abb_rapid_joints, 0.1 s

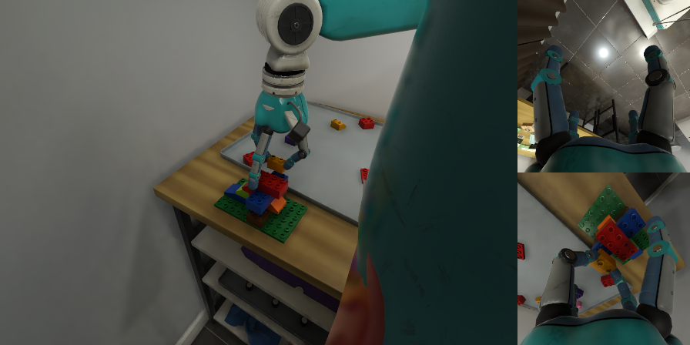R joints 2 69 -26 126 59 -84 46, 279 -389 108, 0 0 -100, 100 -4 0, 25, tips 0 -18 122, 75 0 122, 0 20 122, -75 0 122. L joints -55 49 40 137 -113 93 -88, 99 518 185, 0 0 -100, 0 -100 0, 126, tips 0 73 123, 73 0 123, 0 -73 123, -73 0 123. Torso joints 591. Base. Head -58 40. Camera 120 -72 375, 41 -65 -64, -85 -53 0
T_ROB_R: MoveAbsJ [2.3,68.7,-26.4,125.9,58.9,-84.3,45.9], vmax, fine, tool0;
T_ROB_R: g_MoveTo 25.1;
T_ROB_R: Set_thumb [0.0,-18.4,121.8];
T_ROB_R: Set_index [75.2,0.0,122.1];
T_ROB_R: Set_middle [0.0,20.1,122.0];
T_ROB_R: Set_ring [-75.1,0.0,121.6];
T_ROB_L: MoveAbsJ [-54.7,49.4,40.1,137.3,-113.2,93.3,-87.5], vmax, fine, tool0;
T_ROB_L: g_MoveTo 126.1;
T_ROB_L: Set_thumb [0.0,72.7,123.1];
T_ROB_L: Set_index [72.8,0.0,123.1];
T_ROB_L: Set_middle [0.0,-72.8,123.1];
T_ROB_L: Set_ring [-72.8,0.0,123.1];
Set_torso [590.9];
Set_base [0.0,0.0,0.0];
Set_head [-57.9,40.0];

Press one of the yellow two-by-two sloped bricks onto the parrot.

T_ROB_R: MoveAbsJ [2.2,68.2,-27.0,125.1,58.1,-83.8,45.4], vmax, fine, tool0;
T_ROB_R: g_MoveTo 10.4;
T_ROB_R: Set_thumb [0.0,4.2,109.1];
T_ROB_R: Set_index [75.1,0.0,122.1];
T_ROB_R: Set_middle [0.0,-11.7,101.4];
T_ROB_R: Set_ring [-74.8,0.0,121.8];
